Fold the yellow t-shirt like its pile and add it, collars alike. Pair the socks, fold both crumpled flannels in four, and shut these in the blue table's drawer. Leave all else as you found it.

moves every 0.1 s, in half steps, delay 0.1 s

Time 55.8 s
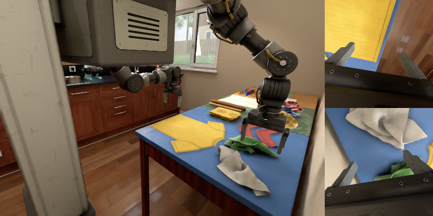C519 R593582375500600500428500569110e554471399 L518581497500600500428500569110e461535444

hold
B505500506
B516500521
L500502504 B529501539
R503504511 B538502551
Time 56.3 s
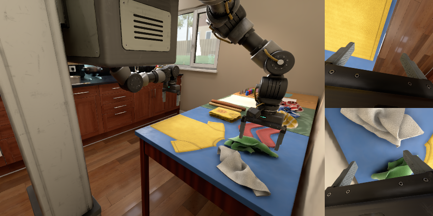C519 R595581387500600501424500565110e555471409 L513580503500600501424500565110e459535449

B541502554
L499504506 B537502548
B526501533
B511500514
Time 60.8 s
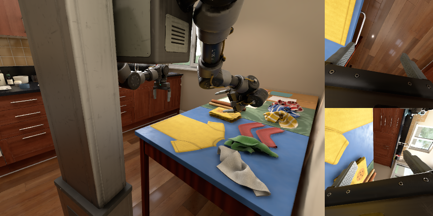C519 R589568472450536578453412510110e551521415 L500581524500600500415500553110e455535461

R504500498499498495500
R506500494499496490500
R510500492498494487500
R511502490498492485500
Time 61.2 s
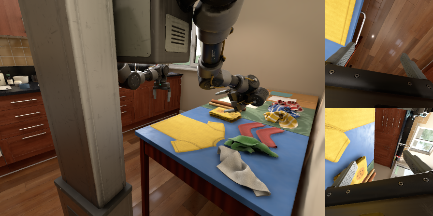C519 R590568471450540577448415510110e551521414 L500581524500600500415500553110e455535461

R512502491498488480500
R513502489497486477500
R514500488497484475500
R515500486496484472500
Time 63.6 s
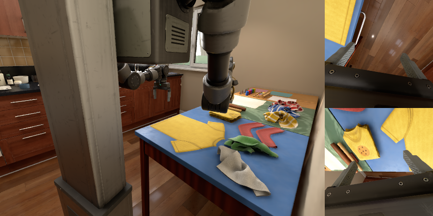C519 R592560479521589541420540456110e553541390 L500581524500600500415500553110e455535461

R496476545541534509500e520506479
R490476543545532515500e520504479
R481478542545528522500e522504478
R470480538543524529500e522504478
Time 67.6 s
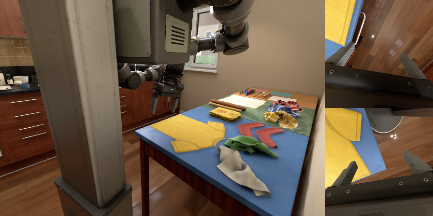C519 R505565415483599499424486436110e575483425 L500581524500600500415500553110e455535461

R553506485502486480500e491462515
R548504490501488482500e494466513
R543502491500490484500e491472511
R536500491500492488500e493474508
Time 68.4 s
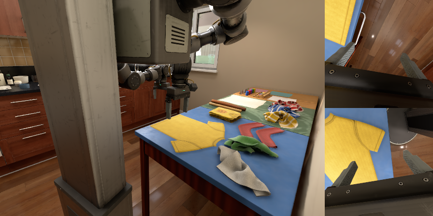C519 R519566412500600500431500428110e572475428 L500581524500600500415500553110e455535461

hold
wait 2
L503498499502502501500
L507498500504506500500
L513496501509512501500
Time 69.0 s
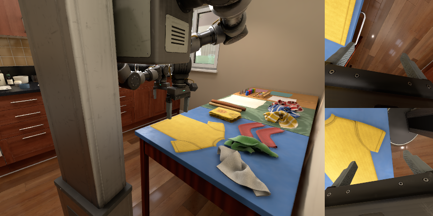C519 R519566412500600500431500428110e572475428 L500581524500600501416499554110e455535461

L521494501512518503500
L529492499514522504500
L538492495517528503500
L545490492521534504500
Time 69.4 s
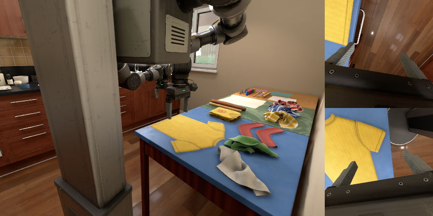C519 R519566412500600500431500428110e572475428 L505580524499600509423493564110e455535461

L550490486523538505500
L559492480525544506500
L564494471526550507500
L569496463529556506500
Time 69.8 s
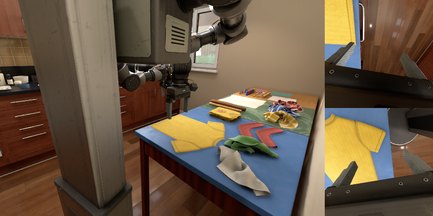C519 R519566412500600500431500428110e572475428 L515578521500597525444479580110e454536461

L576496455532562505500e490508494
L579492454536570506500
L578472475548580501500
L564442513554584493500e438476568
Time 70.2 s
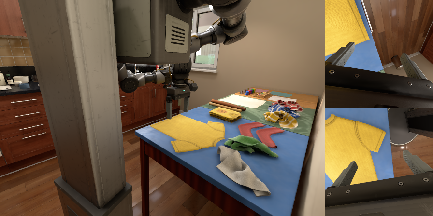C519 R519566412500600500431500428110e572475428 L530577513511589545483457589110e450536462

L538418546548578487500e423458592
L511406556534566483500e419442598
L499400539522560483500e423430596
R500498500 L502400497508558484500e436412594
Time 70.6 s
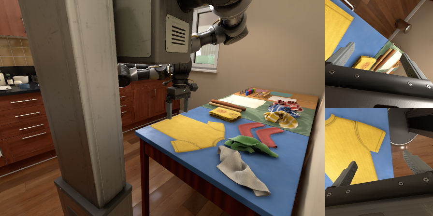C519 R519566412500600500431500428110e572475428 L537561520544570556519432570110e436526481

L517412429494562487500e461396588
L529442368480558495500e494392576
L525482335474550505500e524402557
L510512333470540515500e542412542
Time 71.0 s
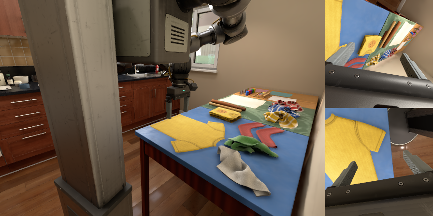C519 R519566412500600500431500428110e572474428 L541547504566568531540432562110e433507495

L484530348470530522500e546416532
L458538372473522528500e544418527
R500500500 L432544396477516535500e540418522
L410548420481510540500e534424518
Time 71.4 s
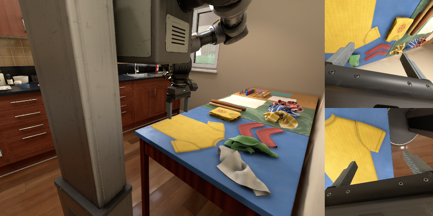C519 R519566412500600500431500428110e572474428 L537553475559581506561451562110e441492501

L396546444483504543500e528424515
L391542464487500544500e529426510
L388534484493496543500e523430509
L390526496497492540500e520436505
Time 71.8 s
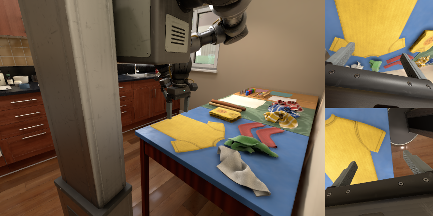C519 R519566412500600500431500428110e573474428 L517562465535594496573476564110e445478503

L395518507499488539500e519442504
L407510511503488534500e515454502
L421504515503488530500e514460499
L435500514504490524500e513466498
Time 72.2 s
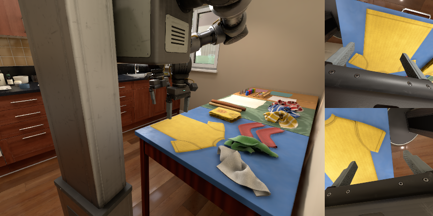C519 R519566412500600500431500428110e573474428 L496566466511599498572493569110e448469504

L450498514503492518500e507472500
L467498508503494511500e504480500
L484500504e503490499
L496500502e504498498
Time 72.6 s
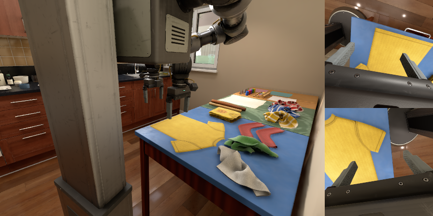C519 R519566412500600500431500428110e573474428 L487566468501600500569500572110e449465504

Le500500500
hold
hold
hold
hold
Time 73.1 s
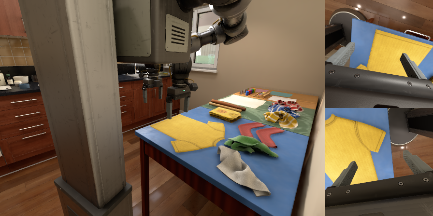C519 R519566412500600500431500428110e573474428 L487566469501600500569500572110e449465504

R500508500e497506501 L500508500e503510499
R500522500e497520501 L500522500e503524499
R500540500e497538501 L500540500e503540499
R500552500e500552500 L500552500e503552499
R500560500e501560498 L500558500e501560498
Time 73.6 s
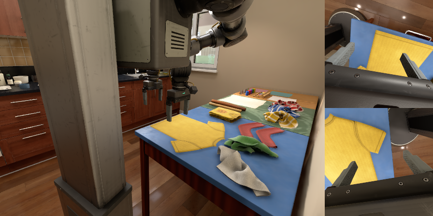C519 R519572412500600500431500428110e572481428 L487572469500600500569500573110e449472503

R500560500e501560498 L500558500e501560498
R500554500e500554500 L500552500e501554498
R498550499e500550500 L500550500e503550499
R498544499e500546500 L498546499e503548499
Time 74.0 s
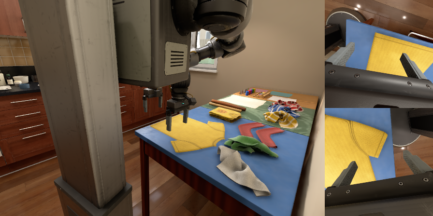C519 R519583412500600500431500428110e572492428 L487583469500600500569500573110e449483503

R498544499e499544502 L500544500e500546500
R501534498e498534503 L500534500e500538500
R501520498 L500520500e500522500
R500506500 Le503508499
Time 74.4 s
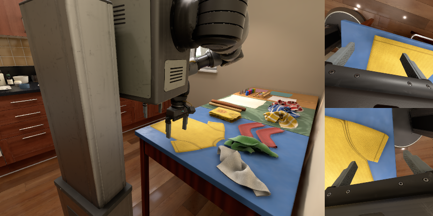C519 R519591411500600500431500428110e572499428 L487591469500600500569500573110e449490504

hold
hold
hold
hold
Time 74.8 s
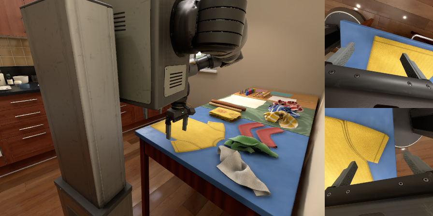C519 R519591411500600500431500428110e572499428 L487591469501600500569500573110e449490504

R501508498500500500460 L500510500499502502460
R503518495500500500460e498506499 L502518501499502502460
R505530489500502500460e499516497 L502530501500502500460
R506538487500502500460 L503536502500502500460
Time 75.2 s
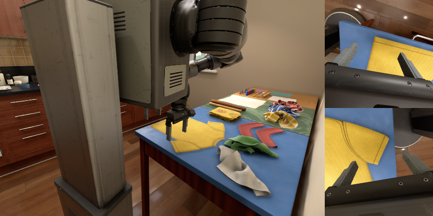C519 R519594411500600500431500428093e572500428 L488594469500600500570500572083e449492503

R507544485500504500460 L502544501502504501460
R506544487500504500460 L503544502502504501468
R506540487500502500472 L503538499
R505532489 L502532501500502500500
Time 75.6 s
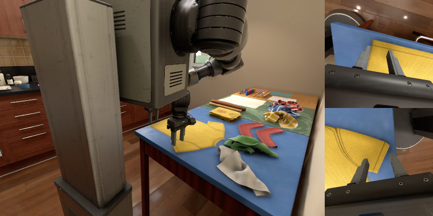C519 R520602408500600500429500429036e573509425 L488602469499600500571500570037e450499502

R503524490500502500500 L500524500
R501518494 L501518503
L500510500
hold
